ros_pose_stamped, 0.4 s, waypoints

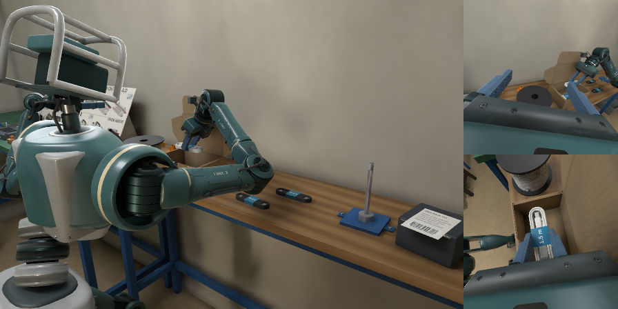R 447 58 123, 0 59 -81, 100 2 1, 33. L 313 371 271, 89 -46 -7, -46 -88 -10, 110. Base. Camera -324 -794 463, 72 62 -32, 64 -77 -3
right_pose: {position: {x: 0.4468, y: 0.0584, z: 0.1231}, orientation: {x: -0.665, y: -0.679, z: -0.221, w: 0.217}}
right_gripper: {position: 0.0328}
left_pose: {position: {x: 0.3129, y: 0.3707, z: 0.2706}, orientation: {x: 0.701, y: -0.207, z: 0.669, w: 0.129}}
left_gripper: {position: 0.1100}
base: {forward: 0.0000, left: 0.0000, turn_left: 0.000}

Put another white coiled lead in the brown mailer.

right_pose: {position: {x: 0.4475, y: 0.0655, z: 0.0581}, orientation: {x: -0.669, y: -0.676, z: -0.221, w: 0.217}}
right_gripper: {position: 0.0000}
left_pose: {position: {x: 0.3130, y: 0.3707, z: 0.2705}, orientation: {x: 0.702, y: -0.207, z: 0.669, w: 0.129}}
base: {forward: 0.0002, left: 0.0002, turn_left: 0.000}
